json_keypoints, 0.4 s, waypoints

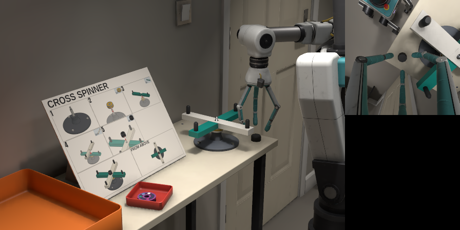R 366 -232 851, 0 0 -100, 100 4 0, 61, tips 0 -36 199, 32 18 199, -32 19 199. Base. Camera -398 1277 1476, 56 -76 -33, -81 -59 -1
{"arm": {"points": [366.4, -232.8, 970.6, 325.8, -234.2, 850.7, 406.3, -230.7, 850.4], "thumb": [0.0, -36.1, 199.4], "index": [32.4, 18.4, 199.1], "middle": [-31.9, 18.5, 199.2]}, "base": [0.0, 0.0, 0.000]}

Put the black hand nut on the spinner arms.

{"arm": {"points": [366.4, -233.5, 941.6, 337.5, -234.5, 821.6, 394.7, -232.0, 821.5], "thumb": [0.0, -28.4, 197.9], "index": [24.1, 13.5, 198.2], "middle": [-23.0, 13.7, 198.3]}, "base": [0.0, 0.1, 0.000]}
